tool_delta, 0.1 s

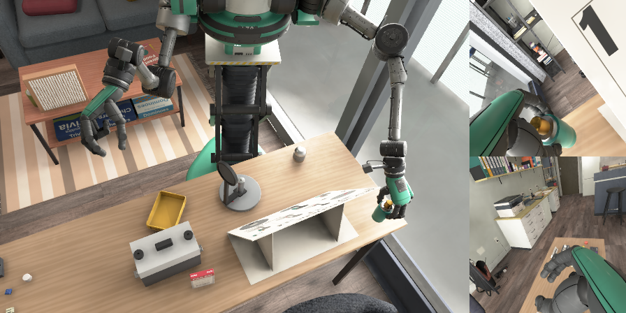R -248 614 471, 34 66 -67, -89 -1 -45, 27, tips 15 26 125, 24 67 126, 7 68 126, -10 40 66, -21 39 59. L 551 1008 548, 0 100 1, -40 -1 92, 39, tips 15 -20 124, 24 -74 125, 6 -73 125, -10 -41 58, -21 -40 52. Base. Camera 1109, 4 80 60, 100 -4 0

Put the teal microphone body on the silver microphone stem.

R500500499500500500501t500500500m500501500r500500500l500500500 L496494449500500501485t501483497i499509499m500508498r500499498l500500500 B500500500
